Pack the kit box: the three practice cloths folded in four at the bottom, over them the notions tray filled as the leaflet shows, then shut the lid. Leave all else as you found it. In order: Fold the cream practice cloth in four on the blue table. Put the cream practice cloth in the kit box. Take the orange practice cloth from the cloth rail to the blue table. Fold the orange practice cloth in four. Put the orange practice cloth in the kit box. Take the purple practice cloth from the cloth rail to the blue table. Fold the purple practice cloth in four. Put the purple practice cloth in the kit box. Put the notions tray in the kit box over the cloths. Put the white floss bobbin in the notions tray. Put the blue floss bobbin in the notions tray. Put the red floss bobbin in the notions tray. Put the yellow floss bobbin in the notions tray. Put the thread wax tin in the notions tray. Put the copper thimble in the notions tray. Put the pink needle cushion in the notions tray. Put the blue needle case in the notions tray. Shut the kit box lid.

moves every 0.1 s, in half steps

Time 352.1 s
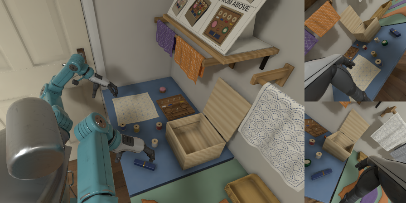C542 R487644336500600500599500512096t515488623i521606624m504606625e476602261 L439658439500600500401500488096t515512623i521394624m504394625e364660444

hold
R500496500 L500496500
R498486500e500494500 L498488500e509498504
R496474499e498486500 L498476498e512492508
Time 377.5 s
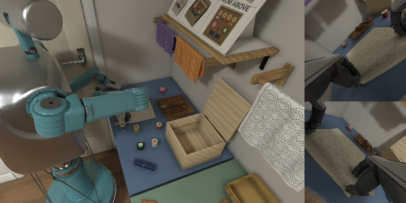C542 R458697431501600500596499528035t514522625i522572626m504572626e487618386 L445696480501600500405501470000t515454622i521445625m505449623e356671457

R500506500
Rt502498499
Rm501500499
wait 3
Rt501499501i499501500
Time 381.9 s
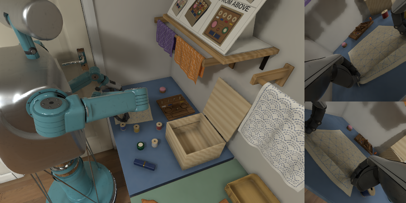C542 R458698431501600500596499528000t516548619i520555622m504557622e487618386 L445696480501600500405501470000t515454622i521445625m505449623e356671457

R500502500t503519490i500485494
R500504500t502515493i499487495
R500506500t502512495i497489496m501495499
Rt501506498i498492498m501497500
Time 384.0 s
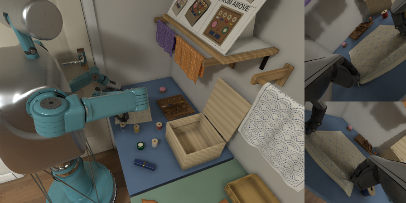C542 R458698431501600500596499528000t513549620i521552624m504555624e487618387 L445696480501600500405501470000t515454622i521445625m505449623e356671457

R502502498 L500496500
R502496498i499480490 L500494500
R502490498 L502490502
R502484500t506525485m501489495 L502488502
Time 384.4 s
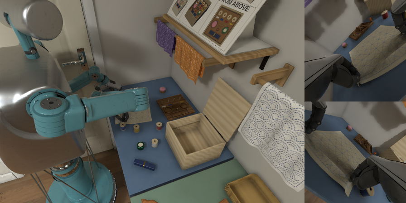C542 R458697430501600500596499528000t513549620i521552624m504555624e488618386 L445695480501600500405501470000t515454622i521445625m505449623e356671458

R502482502 L502488500
R502482502 L500488500
R502482500 L500488500
R502484500 L502488502
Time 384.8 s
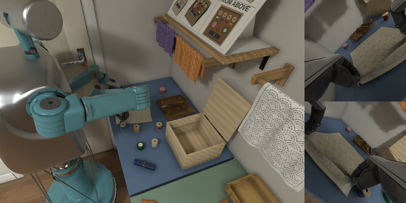C542 R459693431501600500596499528000t513548620i521552624m503555624e489615386 L446692480501600500405501470000t515454622i521445625m505449623e357671458

R502488500 L502492500
R502492500 L500494500
hold
R500498500
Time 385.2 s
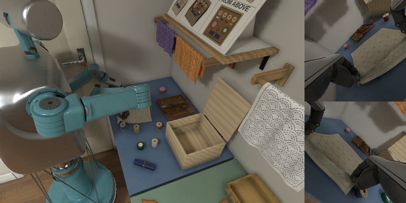C542 R459691430501600500596499528000t513548620i521552624m503555624e489614386 L446690480501600500405501470000t515454622i521445625m505449623e358671459

hold
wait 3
R502490502502500498500 L502490500502500498500
R507480503501498496500 L504478499501498496500
R511468502501498496500 L506464501501498496500
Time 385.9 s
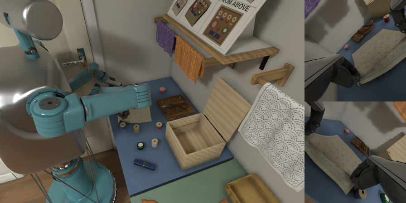C542 R460689431502600501596498529000t513548620i521552624m503555624e489613386 L446688480503600501405503470000t515454622i521445625m505449623e358671459

R513460501503498493500 L507456503503498493500
R513456501503496493500 L507452503503498493500
R513456503502496491500 L506452501503498493500
R513456503502496491500 L508452500502498491500
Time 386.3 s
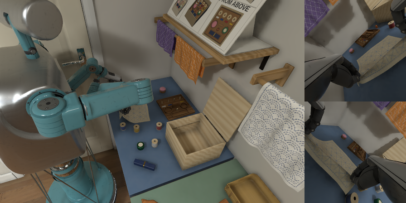C542 R463680431507600503595492531000t513548620i521552624m503555624e491606385 L448679480507600503405508469000t515454622i521445625m505449623e362671461

R515458503502498491500 L511452502502498491500
R515456503503498493500 L511452502503498493500
R515456505502498491500 L511452502503498493500
R515456503502498489500 L511454502504498491500e519494523
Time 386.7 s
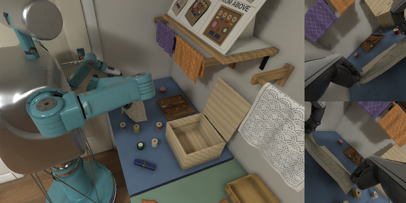C542 R466671432513599505594486532000t513549620i521552624m503555624e492600384 L450668481513599504406514467000t515454622i521445625m505449623e367671463

R515456505504498489500 L509452504504498489500e509490535
R515456505504498489500 L509454504504500489500e513490530
R515456503504500489500m502489495 L511454504504500489500e520492518
R515456503504500489500e496460501 L513454503504500489500
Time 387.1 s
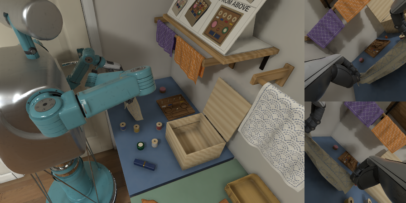C542 R470661433521598507592478533000t513549620i521552624m504555624e492593384 L453658482521598507408522467000t515454622i521445625m505449623e371669468

R515456505504500489500t506525485e491448504 L513454503504498489500
R515458505504498489500i498480489e494452499 L513454503504498489500
R515456505504498489500m500489494 L513454503506500489500
R517456504504500489500 L513454505506500489500
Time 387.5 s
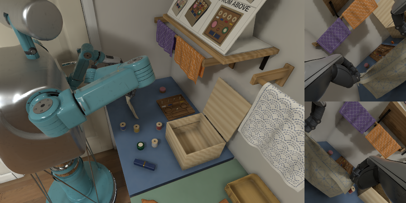C542 R473652434528595510589470533000t514550620i522552624m505555625e491584384 L456649482528595511410530467000t515454622i521445625m505449623e377667471

R517458504504500489500e491456496 L513456505504500489500
R513466503504500491500e487456499 L511464504502500491500
R509476502503500493500m500488494e491464498 L509476502503498493500
R504488501e494482501 L504488501
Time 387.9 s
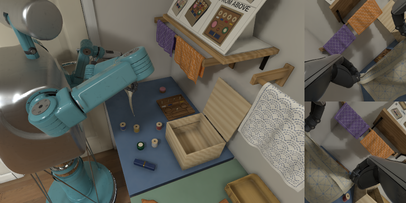C542 R476645435535593513587463532000t514550620i522551624m505555625e490576383 L458641483534593513413537468000t515454622i521445625m505449623e382665472

hold
hold
hold
hold
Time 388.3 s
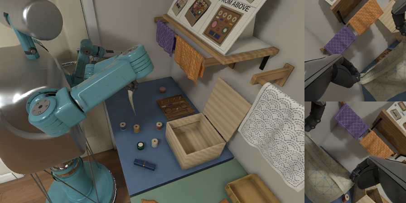C542 R476644435535593513587463532000t514550620i522551624m505555625e489575383 L458640483535593513413537467000t515454622i521445625m505449623e382665473

hold
hold
hold
hold
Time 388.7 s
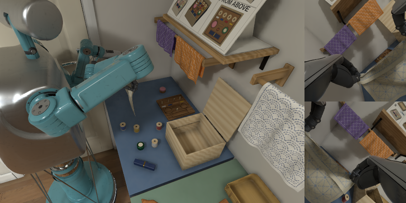C542 R476644435535593513587463532000t514550620i522551624m505555625e489575383 L458640483535593513413537467000t515454622i521445625m505449623e382665473

hold
hold
hold
hold
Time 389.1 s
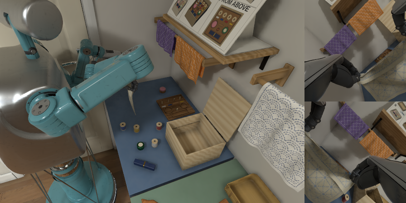C542 R476644435535593513587463532000t514550620i522551624m505555625e489575383 L458640483535593513413537467000t515454622i521445625m505449623e382665473

hold
hold
hold
hold
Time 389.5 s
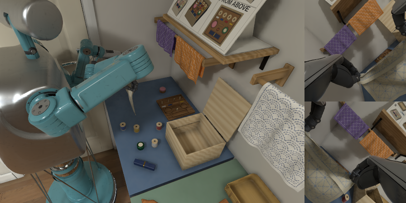C542 R476644435535593513587463532000t514550620i522551624m505555625e489575383 L458640483535593513413537467000t515454622i521445625m505449623e382665473

hold
hold
hold
hold
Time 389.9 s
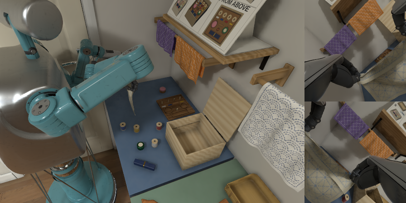C542 R476644435535593513587463532000t514550620i522551624m505555625e489575383 L458640483535593513413537467000t515454622i521445625m505449623e382665473

R498502500 L498506500
R498504498500498502500 L496514499
R496506499498498502500 L496522499498502502500
R496508499499500504500 L496528501497502505500
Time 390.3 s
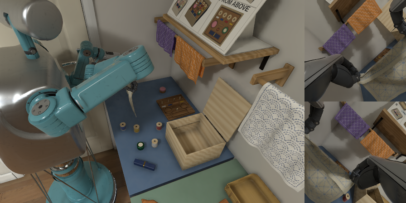C542 R476645435534593513587464533000t514550620i522551624m505555625e489575383 L458644483534593512412536468000t515454622i521445625m505449623e379666472

R496510501497500505500 L497530503497500505500
R498512500497500505500 L498530500499500504500
R498514500497500505500 L500530500499500506500
R500518502499500506500 L500530502497500507500
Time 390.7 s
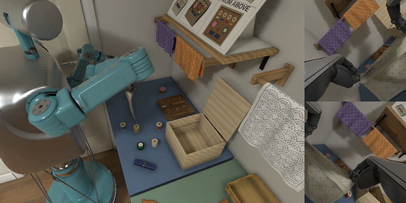C542 R475648435530595511589468533000t514550620i522551624m505555625e490577383 L457650483530595511411532467000t515454622i521445625m505449623e376668470

R509520504498500509500 L507526505497500507500
R515520505498500509500 L513524505498500509500
R520520508496500509500 L520522506496500509500
R521520510496500509500 L522520508496500509500
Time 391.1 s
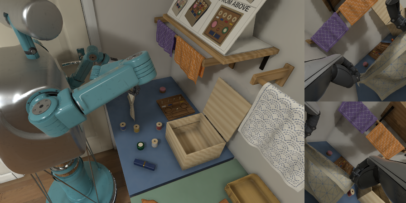C542 R478652436524597509591474534000t514550620i522551624m505555625e492579381 L460655485524597508409526467000t515454622i521445625m505449623e377668470

R522520510497500507500 L522518508497500507500
R522520508499500506500 L522518508499500504500
R522520508499500506500 L522520508499500504500
R522520508499500504500 L522520508497500505500
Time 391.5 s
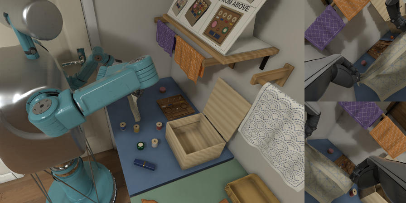C542 R483657438520598507592479534000t514550620i522551624m505555625e494581378 L465660486520598507408521466000t515454622i521445625m505449623e380667471

R522520508499500504500 L522520510497500505500
R522518508499500504500 L522518510499500504500
R522518510497500505500 L522520508499500504500e509492514
R522520510497500507500 L522520508499500504500e506488527
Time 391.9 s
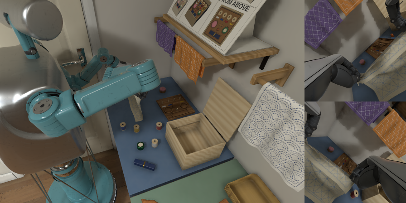C542 R487661439516599506592483534000t514550620i522551624m505555625e495584377 L469664488516598506408517466000t515454622i521445625m505449623e382666472

R522520508 L522520510499500504500e507488523
R522518508499500504500 L522520510499500504500
R522518508499498504500 L522518508499500504500
R522520510499500504500 L522520508497500505500
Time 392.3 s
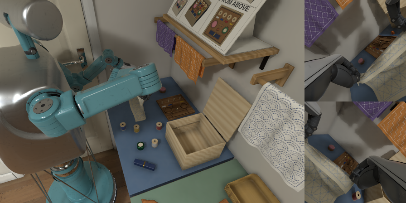C542 R492665441513599505593486535000t514550620i522551624m505555625e497586375 L474668489513599505407514466000t515454622i521445625m505449623e385664475

R522520510499500504500 L522520510497500505500
R522520508499500504500 L522518510499500504500
R522520508499500504500 L522518508499500504500
R522520508499500504500e507524492 L522518508
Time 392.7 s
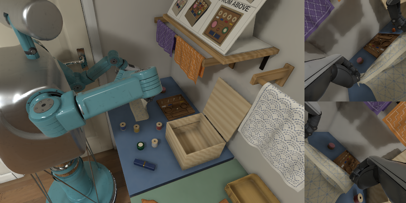C542 R496669443510599503593490535000t514550620i522551624m505555625e497589375 L479672491509600503407510466000t515454622i521445625m505449623e389662475

R522520510499500504500e510534488 L522520508499500504500e511490512
R522518510499500504500e506530491 L522520508499500504500e509484523
R522518510499500504500 L522520510499500504500e512484518
R522520508499500504500 L522520510498500502500
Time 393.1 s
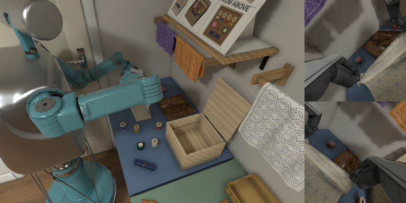C542 R501673445506600502593494535000t514550620i522551624m505555625e498595373 L483676493506600502406507466000t515454622i521445625m505449623e391660478

R522520508499500504500 L522520508498500502500
R522520508499500504500 L522518508499500504500
R522518510499500504500 L522518508499500504500
R522518510 L522518508499500504500e517486511
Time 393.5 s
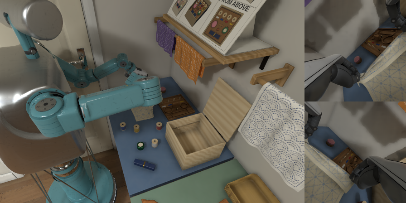C542 R506678446503600501594497535000t514550620i522551624m505555625e498597373 L488680494503600501406503466000t515454622i521445625m505449623e395658478

R522520508499500504500 L522520508499500504500e514480519
R520520508499500504500 L521520510499500504500e515482515
R518514508 L518514506
R511510506500500502500 L513510503498500500500
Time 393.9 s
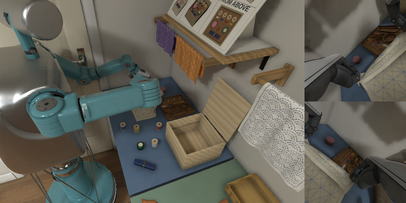C542 R510681448501600500594499535000t514550620i522551624m505555625e498600374 L492684496501600500406501466000t515454622i521445625m505449623e399654481

hold
R502502500
hold
L500500502
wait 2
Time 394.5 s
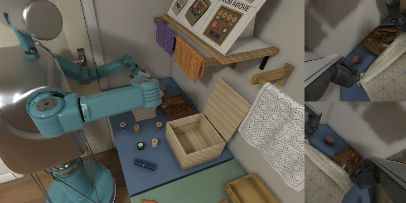C542 R510682448500600500594500535000t514550620i522551624m505555625e498601374 L492684496501600500406501466000t515454622i521445625m505449623e399654480

hold
hold
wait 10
R496500499 L495500497500500502500
R491500496498500502500 L489500496
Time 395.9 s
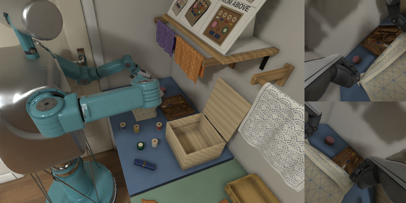C542 R510682448500600500594500535000t514550620i522551624m505555625e498601374 L492684496500600500406500466000t515454622i521445625m505449623e399654481

R486502493497500505500 L485500495498500502500
R484502491497500505500 L481502496499500504500
R481504490497500505500 L480502494
R481504490497500507500 L480504494499500504500
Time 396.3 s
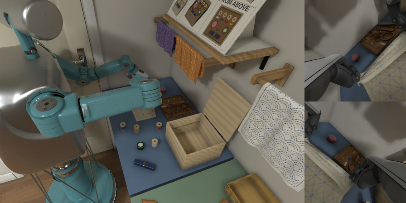C542 R506682446497600498594503535000t514550620i522551624m505555625e498600374 L488685495498600499406498466000t515454622i521445625m505449623e397656481

R482506492497500507500 L480502494
R482508492 L480504494
R480508492499500504500 L480506494498500502500
R482508492497500505500 L482506494
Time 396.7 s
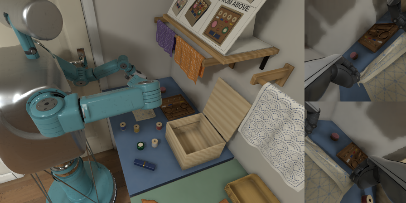C542 R502684444493600497593507535000t514550620i522551624m505555625e499601373 L484685494497600499406496466000t515454622i521445625m505449623e394657481

R484510493497500505500 L482508492500500502500
R484512493499500504500 L482510494500500502500
R482512494499500504500 L482510494
R484512493499500504500 L482512494
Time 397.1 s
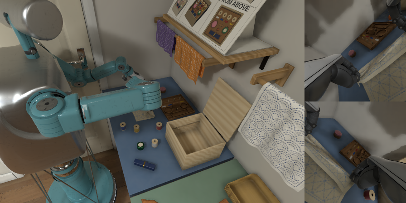C542 R499686443490599496593511535000t514550620i522551624m505555625e498602373 L480687492496600499406495466000t515454622i521445625m505449623e390659480

R484514493499500504500 L485512495
R484514493499500504500 L485512495498500502500
R486516493500500500500 L487512495
R487516495501500496500 L487514495500500500500
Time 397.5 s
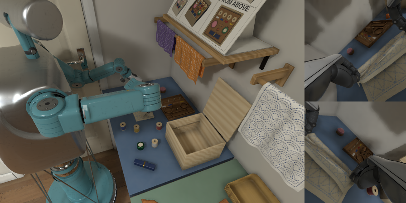C542 R495689441488599495593513535000t514550620i522551624m505555625e498604373 L477690491495600498406494466000t515454622i521445625m505449623e387660480

R487516495503500493500 L487516495502500498500
R487518495502500491500 L489514496501500496500
R486520493502500491500 L489516496502500498500
R489518494503500493500 L491516498502500498500
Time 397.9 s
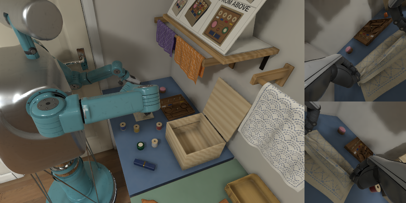C542 R493693440494600497593507535000t514550620i522551624m505555625e497606374 L474693490497600499406497466000t515454622i521445625m505449623e383662479

R491514496503500495500i497481490 L493514497
R493510497501500496500 L496508499
R498506498 L498504500
Rt506524486i498480489
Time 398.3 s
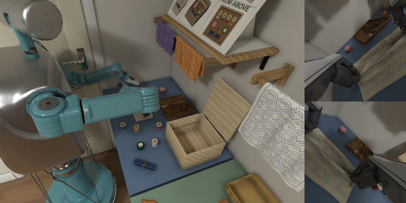C542 R491695440497600498594504535000t514550620i521552624m505555625e497608375 L473695490498600499406498466000t515454622i521445625m505449623e381663478

hold
L500500500
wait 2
R500502500502500498500 L500502500502498498500
R502504500
R500506500502500498500 L498504500502500498500
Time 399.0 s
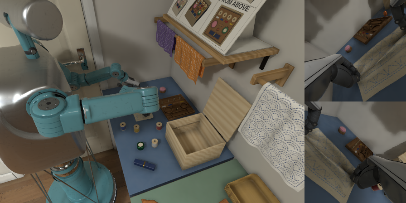C542 R491695440498600499594503535000t514550620i521552624m505555625e497609375 L473695490499600500406499465000t515454622i521445625m505449623e381663478

R502506502501500496500 L500504500502500498500
R502508502501500496500 L500506500502500498500
R502506500502500498500
R500504500502500498500 L498504500500500498500
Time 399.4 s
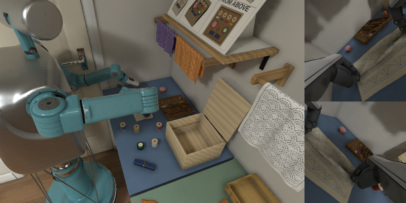C542 R492696440500600500594500535000t514551620i521552624m505555625e496610375 L474696490500600501406501465000t515454622i521445625m505449623e380664477

R500504500502500498500
hold
L500502500
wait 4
L500502500
hold
hold
hold
L500502500
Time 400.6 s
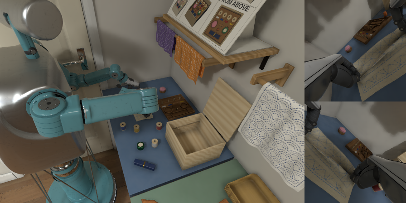C542 R492697440501600501594499535000t514551620i521552624m505555625e496610376 L473696489501600500406501465000t515454622i521445625m505449623e379664477

hold
Rt505521488i498481491m500489494 Lt505473485i499522489m499507496
Rt503508496i499490496m499494497 L498502498t503486494i499513495m499502499
Rt502491503i499502500m499501499 L496502499t501504500i500501499m499495501
Rt501485504i500506501m500503500 L496500499t501510502i501497500m500493502
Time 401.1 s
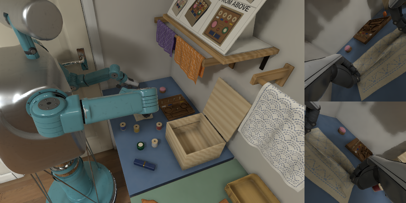C542 R492697440501600501594499535000t513547621i521553624m504555624e496610376 L473697489501600500406501465000t515457622i521444625m504447624e379664477

Rt502483504i500508501m500506500 L496500499t501513502i501495500m500491502
Rt502487503i500507501m500505501 L496502499
R500502500t501493501i500505500m500504500 L496502499t500506501i500496501m500496501
Rt500498500 L496502499t500502500i500498500m500498500
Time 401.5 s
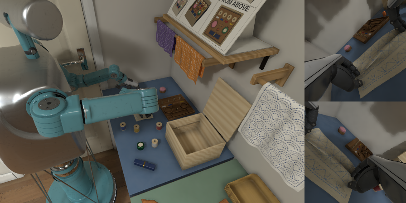C542 R492697440501600501594499535015t515532625i521561625m504561625e496610376 L472697489501600500406501465014t515468624i521439626m504439625e378664477

R500502500t500498500i500503500m500503500 L496502499t500502500i500497500m500497500
R500502500t500498500 L496502499
Rt500496500i500503500m500503500 L496504499t500503500i500497500m500496500
R500502500t500495500 L496504499
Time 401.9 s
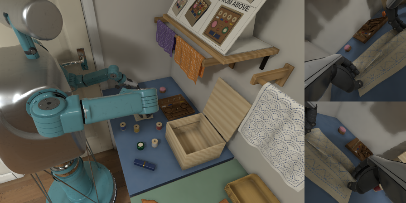C542 R492697440501600501594499535020t515530624i521565625m504565625e496610376 L471697489501600500406501465018t515469624i521436625m504436625e377665477

R500504500t500493500i500503500m500504500 L495504497t500504500i500496500m501495500
Rm500503500 L495504497t500505500
R500502500t500492500i500504500m500504500 L495504497t500507500i499495500m500495500
L496502499i499495500m500496500
